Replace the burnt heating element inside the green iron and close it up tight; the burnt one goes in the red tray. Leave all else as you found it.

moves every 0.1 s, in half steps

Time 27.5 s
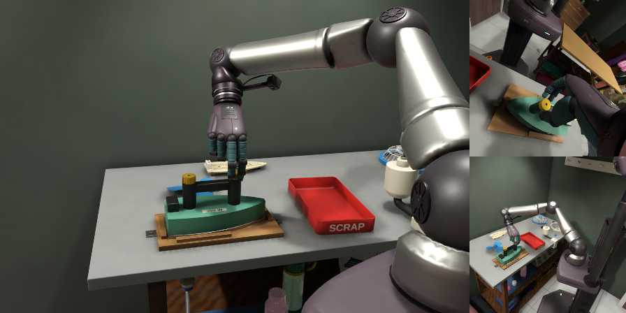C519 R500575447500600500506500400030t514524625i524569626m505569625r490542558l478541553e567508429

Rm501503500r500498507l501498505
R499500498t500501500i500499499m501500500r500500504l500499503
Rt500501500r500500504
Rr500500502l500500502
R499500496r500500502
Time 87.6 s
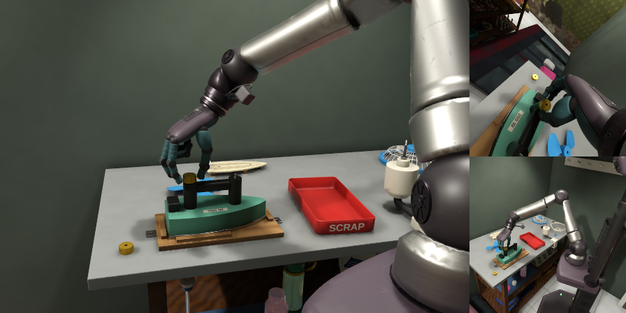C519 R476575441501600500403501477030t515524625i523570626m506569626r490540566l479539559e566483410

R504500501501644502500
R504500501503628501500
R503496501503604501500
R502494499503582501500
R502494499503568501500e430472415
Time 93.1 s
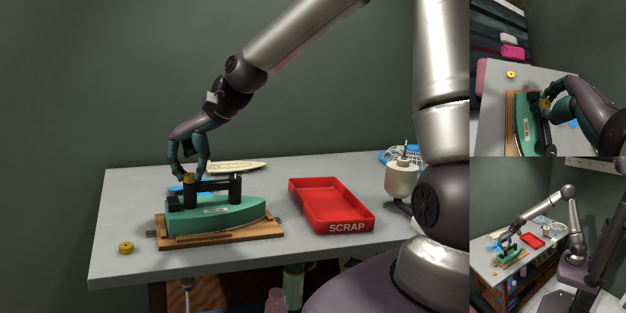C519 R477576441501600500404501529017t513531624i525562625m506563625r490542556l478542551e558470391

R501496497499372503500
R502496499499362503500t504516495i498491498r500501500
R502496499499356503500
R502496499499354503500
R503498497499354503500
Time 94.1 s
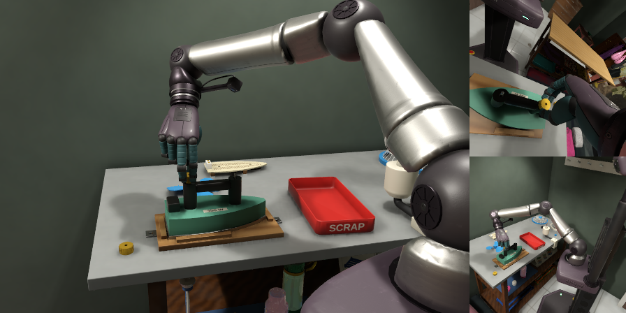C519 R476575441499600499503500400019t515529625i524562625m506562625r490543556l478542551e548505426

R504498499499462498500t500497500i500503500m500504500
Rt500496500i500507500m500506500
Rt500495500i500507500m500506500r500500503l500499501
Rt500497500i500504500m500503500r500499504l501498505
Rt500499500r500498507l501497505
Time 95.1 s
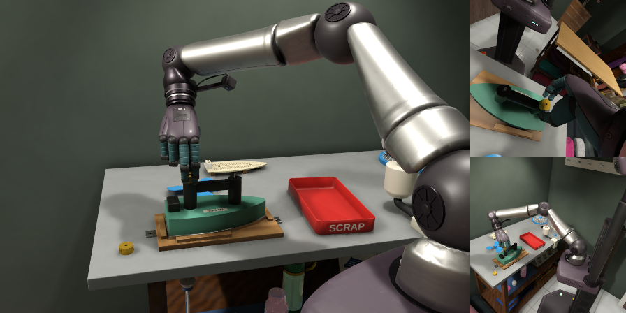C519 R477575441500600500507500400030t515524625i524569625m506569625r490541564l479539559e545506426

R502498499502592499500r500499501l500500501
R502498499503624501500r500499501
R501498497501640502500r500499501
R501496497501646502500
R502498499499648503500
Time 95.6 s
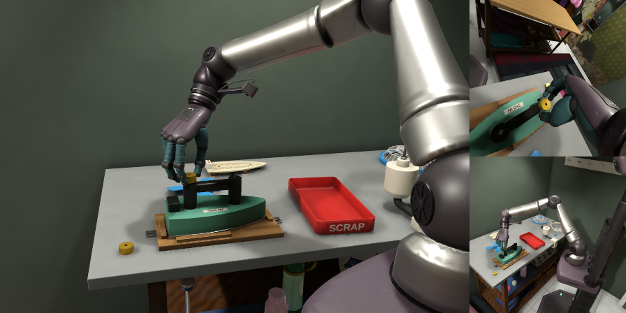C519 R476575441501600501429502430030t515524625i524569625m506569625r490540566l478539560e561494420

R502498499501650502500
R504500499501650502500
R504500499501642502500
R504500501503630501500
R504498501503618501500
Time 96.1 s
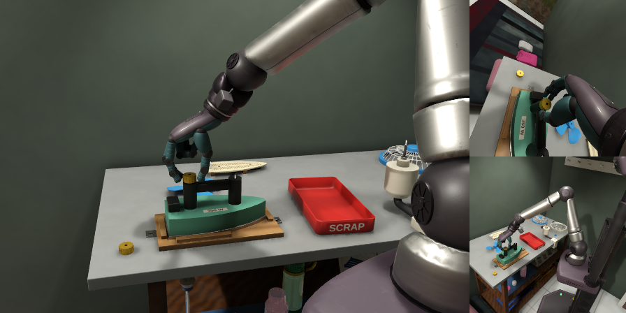C519 R477576441502600499402502521030t515524625i524569625m506569625r490540566l478539560e563474399

R502496499503600503500
R502494499503582503500e426462404
R502494499503568503500
R502494499503562501500e427484420
R502494499503560501500
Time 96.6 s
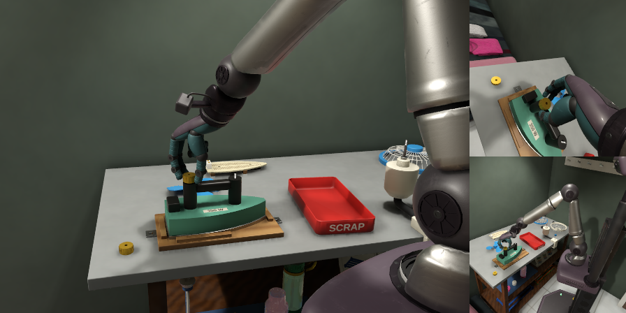C519 R477576441500600500428501570030t515524625i524569625m506569625r490540566l478539560e548466379

R501496497502562499500e421496420
R501496497502562499500
R500496500502564499500e429508434
R501496502502564499500
R501496502503578501500
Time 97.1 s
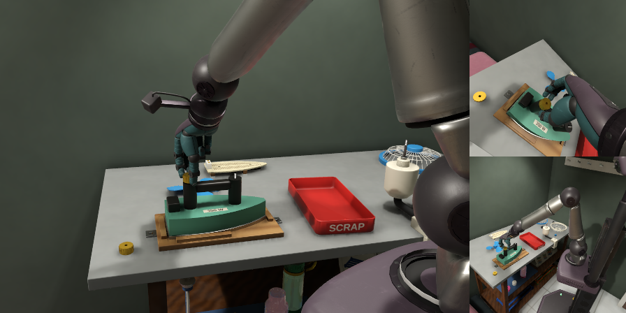C519 R477575441501600500465501594030t515524625i524569625m506569625r490540566l478539560e533467365

R503496501503602501500e413532441
R502496499503626501500
R502496499503640501500
R502498499502646499500
R501498497500648500500
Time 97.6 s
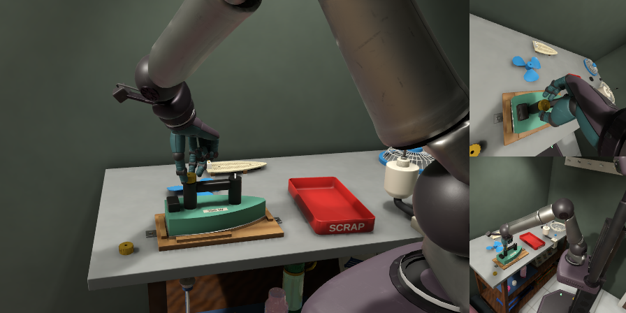C519 R477575442500600501551499586030t515524625i524569625m506569625r490540566l478539560e514476356

R501500496500650500500
R500502494498650501500
R501504496498650501500
R501504496496648501500
R503504497496632501500t500506500i500495500m500495500
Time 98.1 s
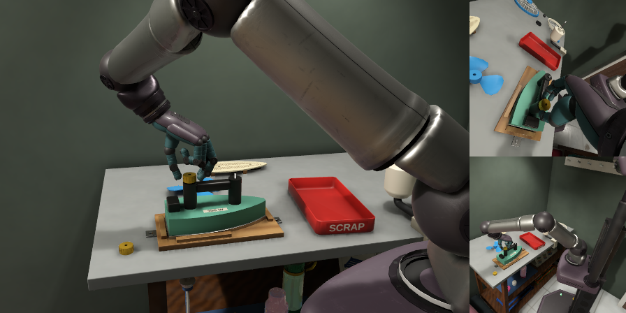C519 R477575442500600502600500499030t515524625i524569625m506569625r490540566l478539560e496493366

R503502497496598501500
R503502497496562501500t500506500i500494500m500495500
Rt500501500i500494500m500495500
R504500499i500494500m500495500
Ri499500499m500495500
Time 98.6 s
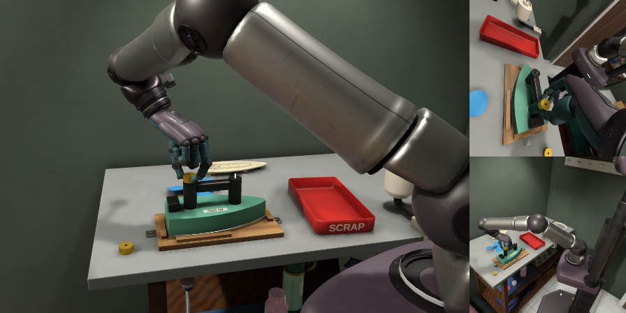C519 R477575441501600501593499464020t514527625i525562626m506562626r490540566l478539560e494500376

Rt501510498i499497499m500499499
Rt502517496i499494498m500497498r500500497l501501498
Rt502519495i499492498m500495497
Rt502517495i498491497m500494497r500500497l501500497
R504500499501494502500m500493497r500500497l500500497
R504500501499480503500t503517495
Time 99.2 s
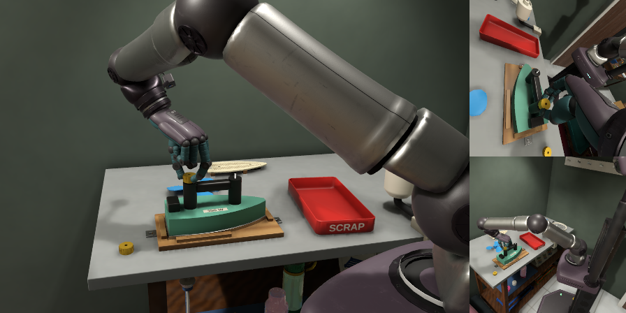C519 R477575441500600500594500465017t514530625i524562625m506562625r490540562l479539556e494500376

R504500501499454503500r500500497l500500498
R504500501500416500500i499491497r500500497l501501498
R504500501500384500500t502519494i499490497l501501498
R504500499502364499500r500501497l500501498
R504500501502356499500l500500498
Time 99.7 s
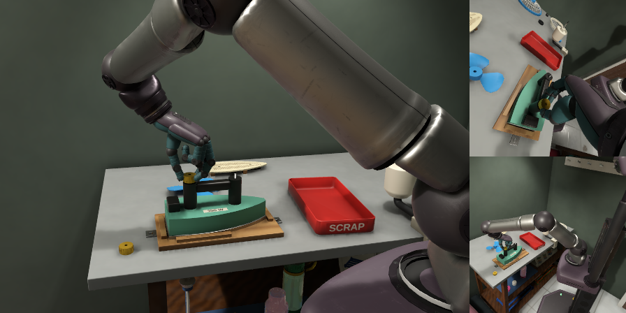C519 R477575441499600500598501522017t514530625i524562625m506561625r491540558l479541553e498491365

R504500499502354499500
R502500499502352499500t503519494r499501499l500501499
R502500499502352499500
R502500499502354499500
R502500499502360499500r500502499
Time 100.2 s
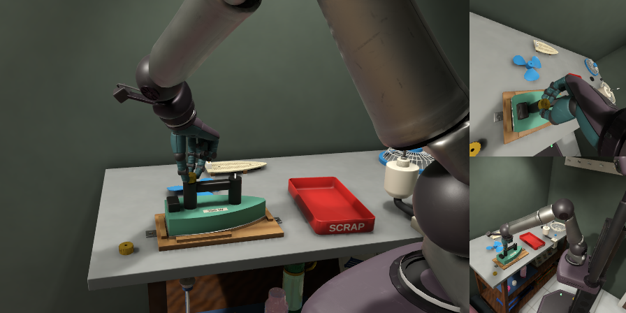C519 R477575441500600499531501595017t515529625i524562625m506561625r490542556l478542551e515474356

R501500497501370502500
R501500497501392502500
R504500499501414502500
R502500499501430502500
R502500499501436502500e570490562
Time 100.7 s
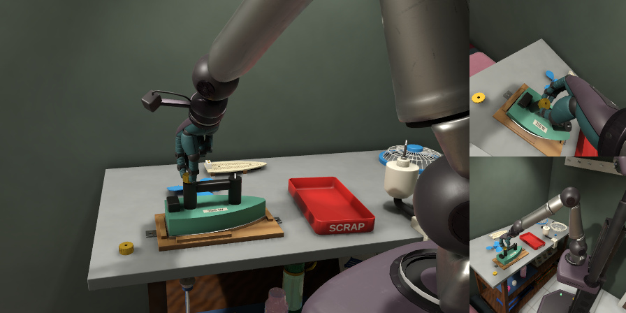C519 R477575441500600500458501591017t515530624i524563626m506562625r490543556l478542551e534466366

R504500499501438502500
R504500499501440502500e575500573
R504500499501442502500
R502500499498442501500e575512579
R502500499498442501500
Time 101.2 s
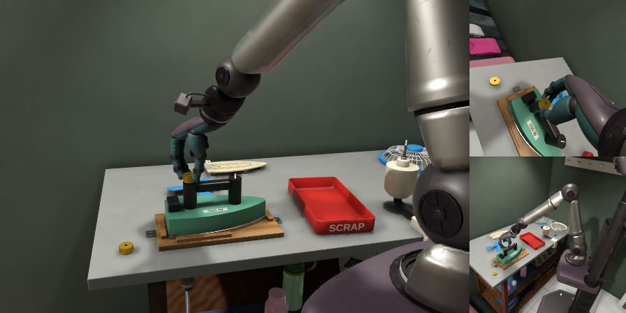C519 R477575441501600501424500565017t515531624i524563626m506562625r490543556l478542551e549466380

R502500499496432501500e578530589
R502500499496418501500
R502498499497404503500
R502498499497388503500
R502498499497374503500
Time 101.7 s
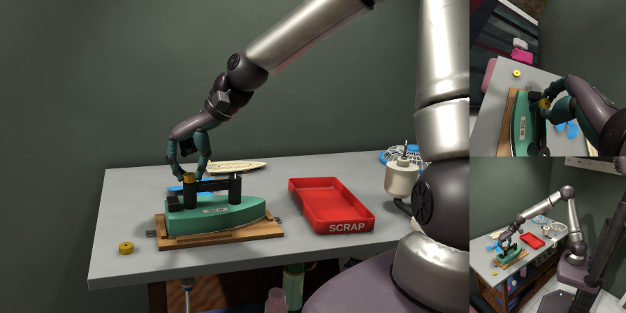C519 R477575441501600501402501520017t514531624i524563626m506562625r490543556l478542551e565475399

R504498499497362503500
R504498499496356501500
R504498499496354501500
R504498499498354501500
R504498499498354501500
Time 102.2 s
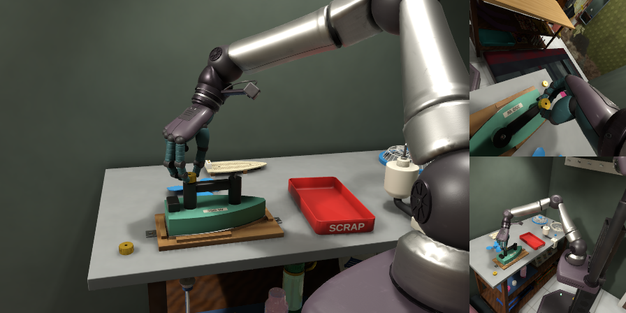C519 R477575441499600501436501423017t514530624i524563626m506562625r490543556l478542551e564496421

R504500499499354498500
R504500499499354498500
R504498499499356498500
R504496499499382496500
R504492499499418496500
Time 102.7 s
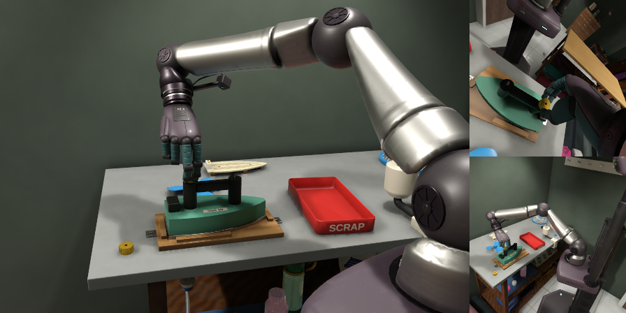C519 R476575441498600501531501405017t514530624i524563626m506562625r490543556l478542551e542509426

R504490499499454498500
hold
hold
hold
hold
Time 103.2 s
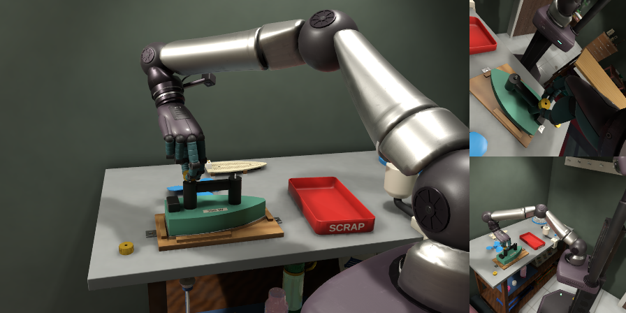C519 R477574441499600500549500413017t514530624i524563626m506562625r490543556l478542551e538509425

R503482497509510510500
R501468496519522521500
R486460490527542533500
R464464486526558542500
R431476482516568545500
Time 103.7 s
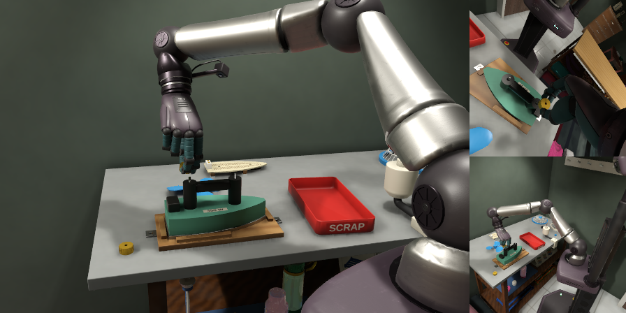C519 R474569441486598514531518407017t514531624i524563626m506562625r490543556l478542551e548500423

R402488480505572542500
R380500477492574536500
R371514477482574529500
R382540478476574524500
R400566483473574521500e481546525
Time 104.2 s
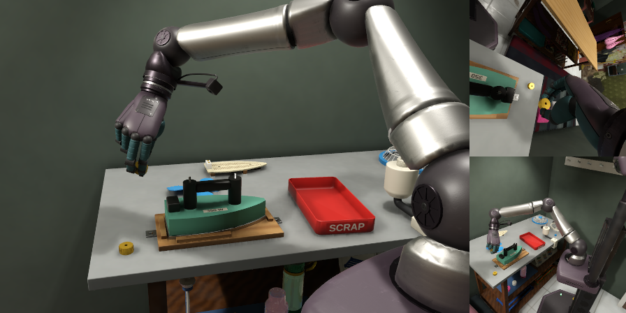C519 R451570437473594522477516404017t514531624i524563626m506562625r490543556l478542551e549500423

R431598488473574513500
R458618494470574503500
R479624498465576488500t504517495m499492497
R490618501461574476500
R494596502463562470500
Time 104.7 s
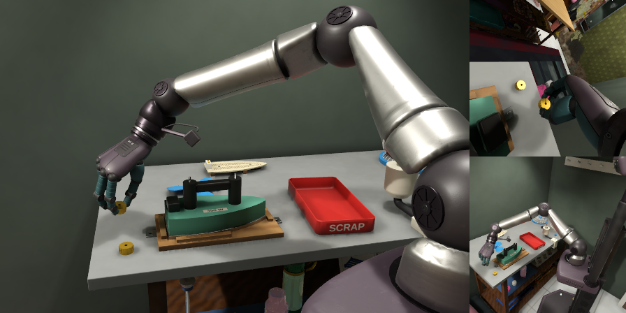C519 R442592436484598513431498427017t515530625i524563626m506561625r490543556l478542551e544508427

R495572504469548468500
R496550501480528477500
R500534500490514487500t501513496i498492497m500496498
R502520499t500505499i499497499m500499499
Rt500499500i500501500m500501500
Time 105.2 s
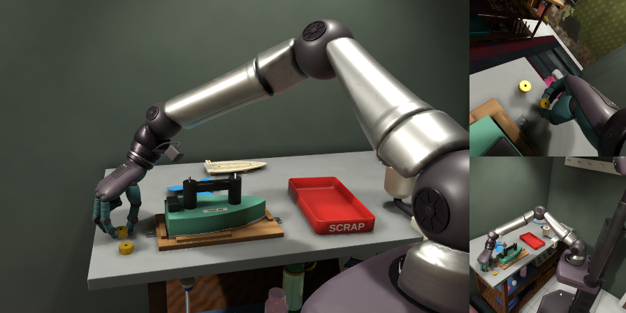C519 R441603436500600500417500444018t516530625i524563626m505561625r490543556l478542551e537513427

R502502499t500497500i500503500m500503500
Rt500495500i500505500m500505500
Rt500492499i500509499m500509500r500498504l500499501
Rt500495500i500506500l501498506
Ri500503500r500498507l500499504
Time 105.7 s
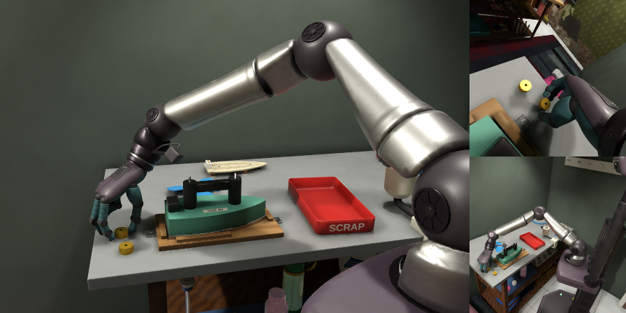C519 R441604436501600500417500444034t515522624i524572625m506570625r490541559l478540553e537513427

Rm501501500r500500504l500499502
R502490499r500500502l500500502
R502472499t500501500r500500502
R504446499503508503500t499500500m500501501
R506414498507522510500r500500502l500500502
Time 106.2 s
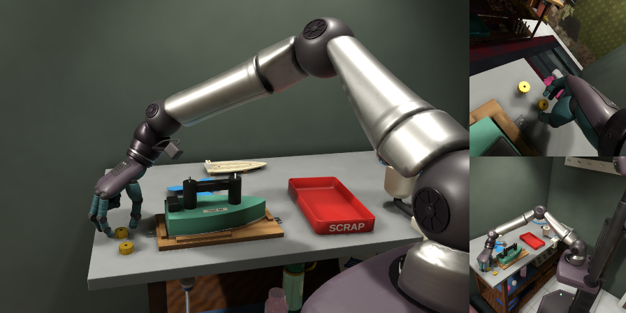C519 R441600436500600500417500445035t515522625i524572625m506572625r490541564l478540557e537511426

R513390500510546518500t500499500m500501500r500500502
R525370500510576524500
R549372503506598525500r500499501
R580384509501610523500l501499501
R607412515495614518500
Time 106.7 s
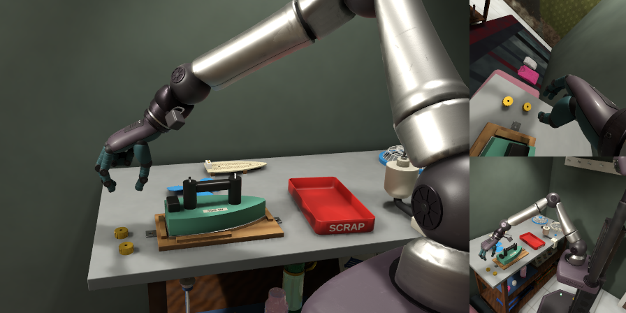C519 R447577436489599509401489492036t515521625i524572625m506572625r490540566l478539559e552484410

R629444523492614513500
R627468523491604511500
R607482519492584507500
R583490516494566506500
R569496514495554504500
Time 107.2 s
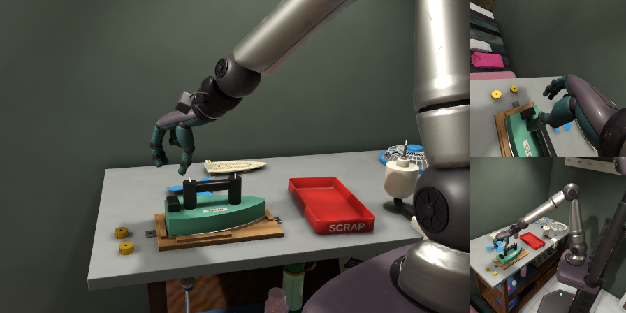C519 R470569440488599511420484557036t515521625i524572625m506572625r490540566l479539560e553466380

R564498511494550502500
R555498510494546500500
R544496507493542498500e446494427
R535496506492538496500e446500435
R532496509492536496500
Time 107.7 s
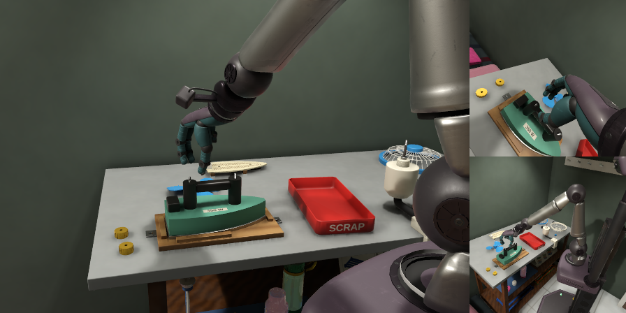C519 R480569442491599510442487580036t515521625i524572625m506572625r490540566l479539560e544463365

R532498509492536496500
R532496509492536496500
R531500507490538495500
R530504508487540492500e446516467
R525508507486538490500e447518477
